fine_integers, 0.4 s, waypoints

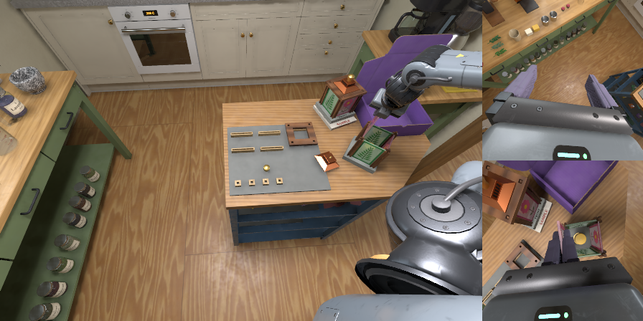R 125 -786 225, 2 -49 -87, -100 -2 -1, 7. L 429 400 488, 64 -4 -77, -8 -100 -2, 94. Base. Head -54 59. Camera 200 -55 803, 30 -42 -86, -81 -59 0
12482,-78609,22510,19561,-19139,5221,745,42945,39955,48798,29422,-1291,10684,9400,0,0,0,-9410,10287

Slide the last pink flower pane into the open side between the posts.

12493,-78625,17123,19553,-19138,5236,45,42926,39952,48781,29422,-1291,10684,9400,3,3,0,-9405,10287
